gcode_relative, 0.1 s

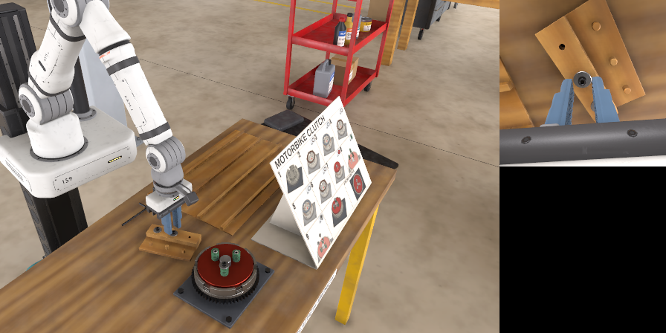R 529 61 48, -1 0 -100, 8 -100 0, 20. Base. Camera 1215 -395 803, -56 60 -57, 72 69 3

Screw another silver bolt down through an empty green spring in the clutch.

G91 G1 X-0.2 Y0.0 Z-4.4
